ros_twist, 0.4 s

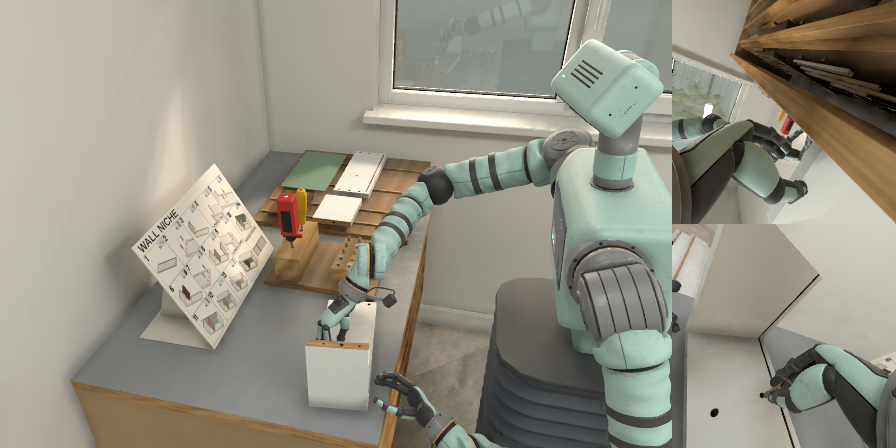R 506 80 57, 0 5 -100, 72 69 3, 2, tips 13 31 105, 20 46 106, 6 46 105. L 387 178 52, 95 10 31, -11 99 0, 40, tips 12 -13 104, 20 -65 105, 6 -65 105. Base. Camera 268 936 912, 22 -82 -52, -97 -25 -2

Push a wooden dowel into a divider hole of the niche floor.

right_twist: {linear: {x: -0.002, y: 0.001, z: -0.015}, angular: {x: 0.06, y: 0.04, z: 0.00}}
right_gripper: {position: 0.001}
right_thumb: {thumb_x: 0.000, thumb_y: 0.000, thumb_z: 0.000}
right_index: {index_x: 0.000, index_y: 0.000, index_z: 0.000}
right_middle: {middle_x: 0.000, middle_y: 0.000, middle_z: 0.000}
left_twist: {linear: {x: 0.000, y: 0.000, z: 0.000}, angular: {x: 0.00, y: 0.00, z: 0.00}}
left_gripper: {position: 0.040}
left_thumb: {thumb_x: 0.000, thumb_y: 0.000, thumb_z: 0.000}
left_index: {index_x: 0.000, index_y: 0.000, index_z: 0.000}
left_middle: {middle_x: 0.000, middle_y: 0.000, middle_z: 0.000}
cmd_vel: {linear: {x: 0.000, y: 0.000}, angular: {z: 0.000}}
